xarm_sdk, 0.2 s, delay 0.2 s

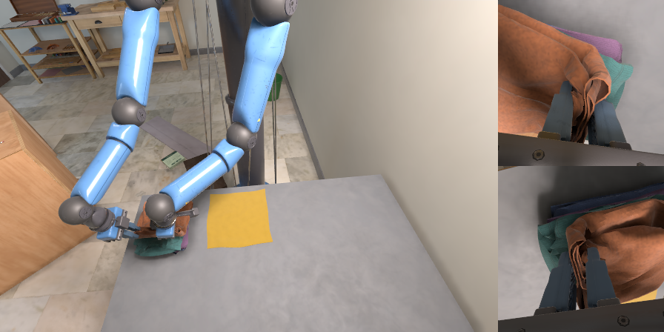R 573 -93 925, -27 11 -96, -86 -48 18, 16. L 511 12 911, -7 -28 -96, 84 51 -21, 21. Base. Camera 712 468 1643, -59 -34 -73, -44 90 -6
right.set_servo_cartesian([572.9, -92.9, 925.3, 169.2, 12.8, -63.0])
right.set_gripper_position(149)
left.set_servo_cartesian([511.2, 11.9, 911.1, -167.5, 11.5, 123.7])
left.set_gripper_position(189)
base.move(0.0, 0.0, 0.0)

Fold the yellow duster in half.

right.set_servo_cartesian([582.6, -88.5, 927.4, 172.6, 13.1, -62.3])
right.set_gripper_position(476)
left.set_servo_cartesian([521.9, 17.4, 913.5, -171.2, 11.4, 123.0])
left.set_gripper_position(494)
base.move(0.1, -0.1, 0.0)
